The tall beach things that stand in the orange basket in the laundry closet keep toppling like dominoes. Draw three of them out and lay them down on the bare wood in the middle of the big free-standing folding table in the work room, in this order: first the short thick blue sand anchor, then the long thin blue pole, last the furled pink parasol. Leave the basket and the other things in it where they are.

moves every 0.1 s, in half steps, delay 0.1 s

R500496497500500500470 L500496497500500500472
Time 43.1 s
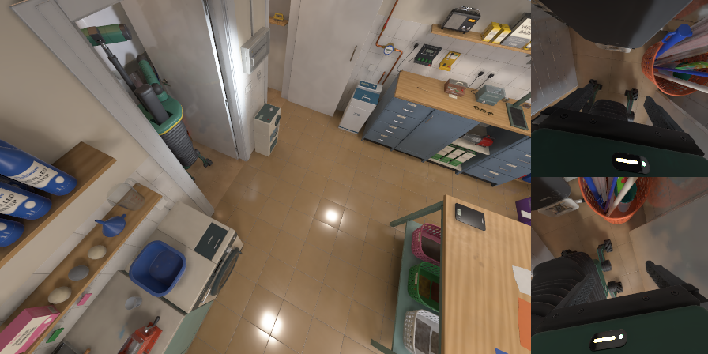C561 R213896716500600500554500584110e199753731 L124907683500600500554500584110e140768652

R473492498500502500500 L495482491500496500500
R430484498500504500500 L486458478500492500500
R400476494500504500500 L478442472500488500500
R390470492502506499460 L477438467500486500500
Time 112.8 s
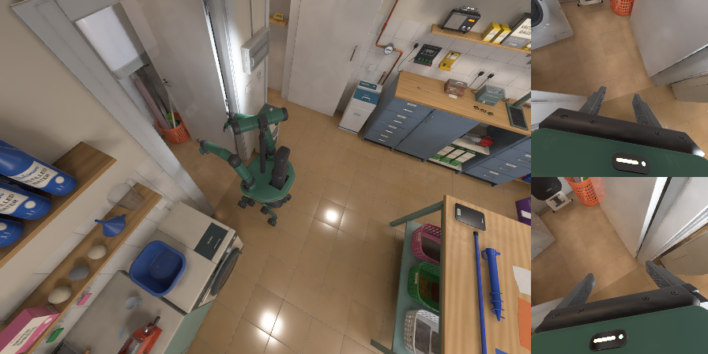C561 R410845589470590533573499568110e500776531 L363845513476590537584500555059e444776444

B515500501
B519500501
B523500501
B527499501
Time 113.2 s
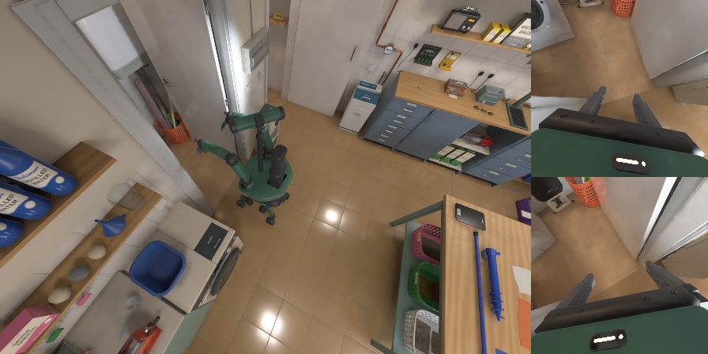C561 R404845593470590532573499569110e494776534 L357845517476590537584500555059e438776447

B531499501
B535500501
B539500502
B542500502
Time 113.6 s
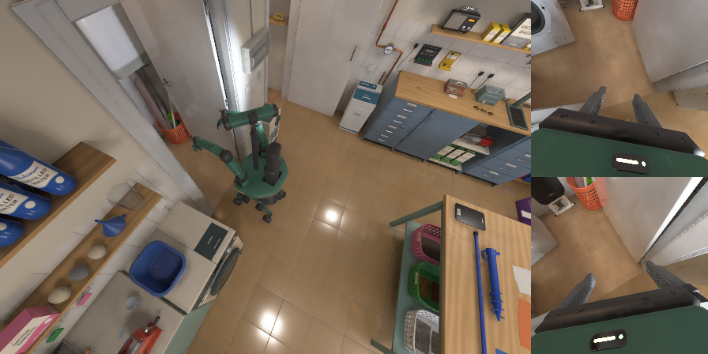C561 R392845600470590532573500569110e483776541 L345845524476590536583500555059e427776454

B546500502
B549500502
B553499502
B556499502
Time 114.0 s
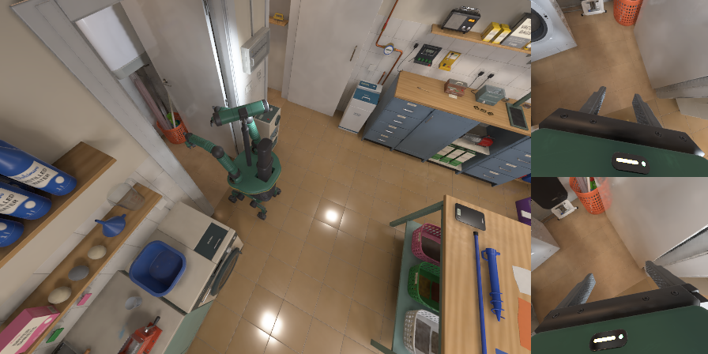C561 R373845610470590532572499569110e466776551 L327845534476590536583500556059e411776464

B558499503
B560500503
B563500503
B566500503
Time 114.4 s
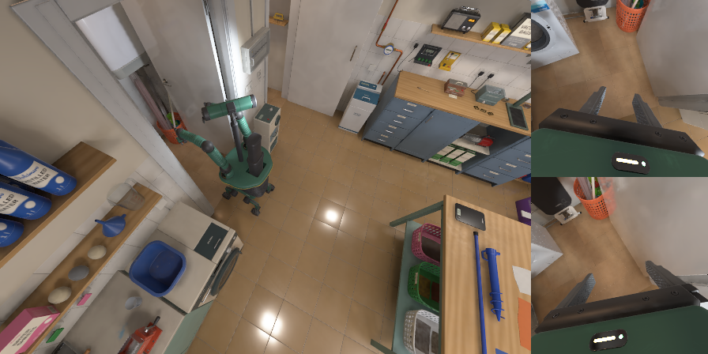C561 R350845623470590532572500570110e444776565 L305845546475590536583500556059e389776477

B568499503
B570499503
B571499503
B572500503
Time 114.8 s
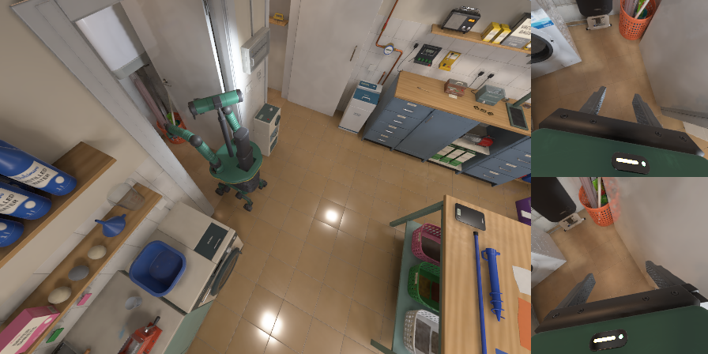C561 R323845638469590532571499570110e418776580 L279845561475590536582500557059e364776491

B573500503
B574500503
B575499503
B575499503
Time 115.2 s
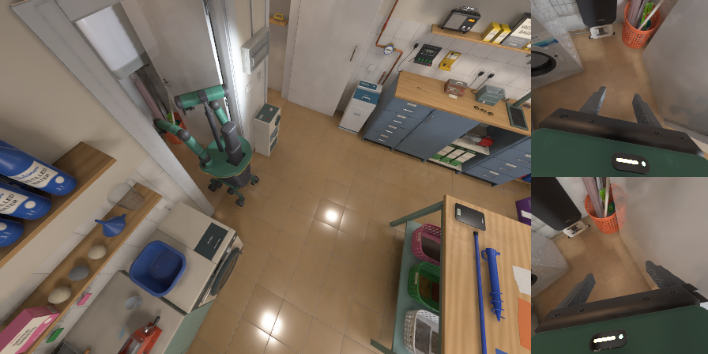C561 R295845653469590531570499571110e390776596 L251845575475590536581500558059e337776507

B575499503
B575500503
B575500503
B574499503
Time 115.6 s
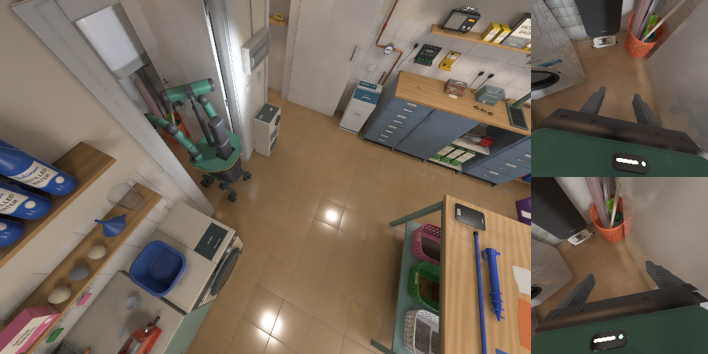C561 R265845669469590531570500572110e361776613 L222845591474590535581500559059e309776523

B573499503
B572500503
B571500503
B569499503
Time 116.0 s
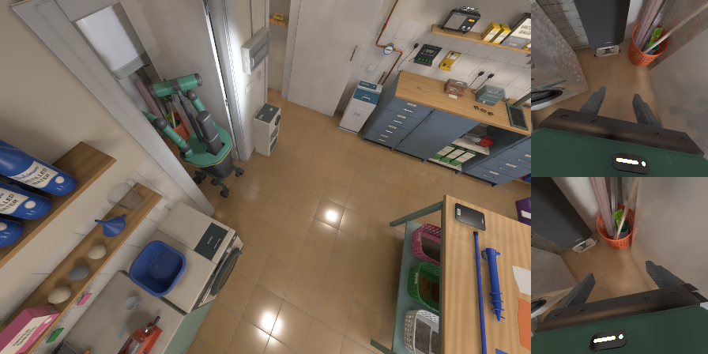C561 R236845684468590531569500572110e332776629 L194845605474590535580500559059e281776538

B567499503
B565500503
B563500503
B560500503
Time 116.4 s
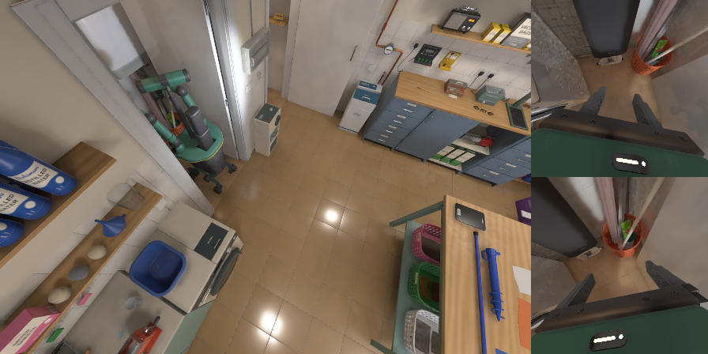C561 R210845697468590530568499573110e306776643 L168845618474590535580500560059e256776552

B557499502
B555499502
B552500502
B549500502
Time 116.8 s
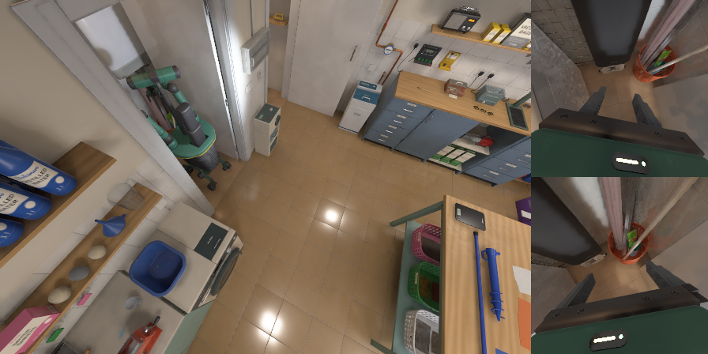C561 R187845708468590530568499574110e283776655 L146845629474590535579500561059e233776564

B545500502
B541500502
B538500502
B534499502
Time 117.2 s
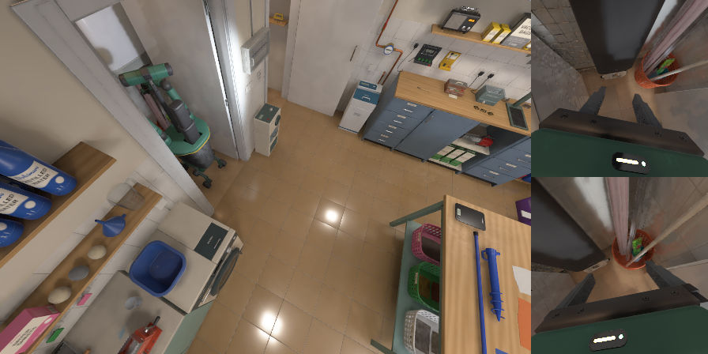C561 R169845717468590530567499574110e265776664 L128845637474590535579500561059e216776573

B530499501
B526500501
B522500501
B518500501
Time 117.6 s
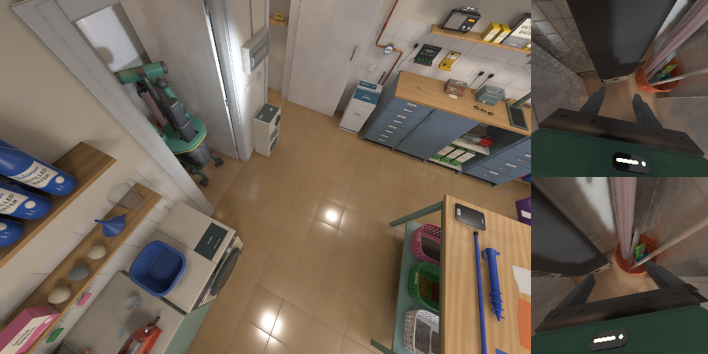C561 R158845722468590530567499574110e253776671 L117845643473590534579500562059e204776579

B514500500
B510500500
hold
hold
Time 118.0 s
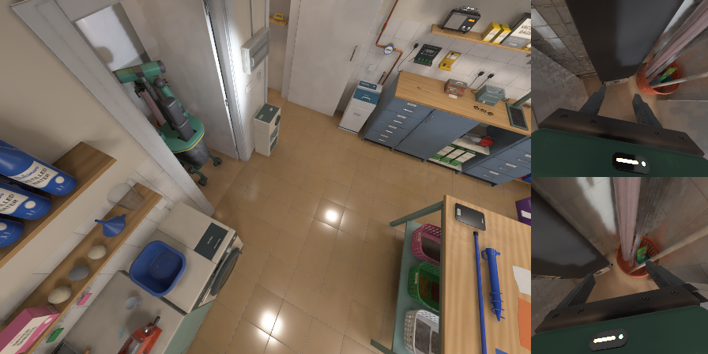C561 R152845725468590530567499574110e247776674 L112845645473590534579500562059e198776582

hold
hold
hold
R490536520505498506500
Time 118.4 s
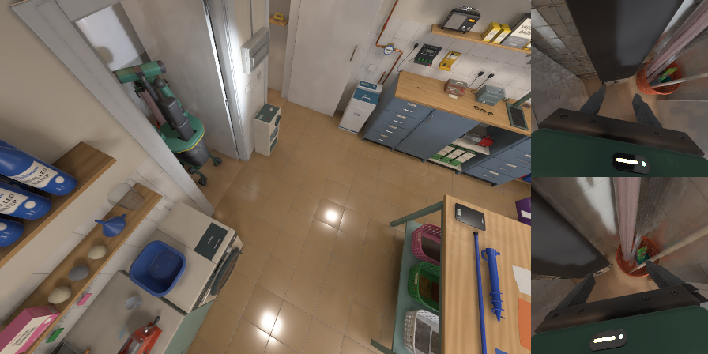C561 R153845724468590530567499574110e247776674 L112845645473590535579500562059e198776582

R481572537510496513500
R478590547513494517500
R478592547513494517500
R478590547513494517500
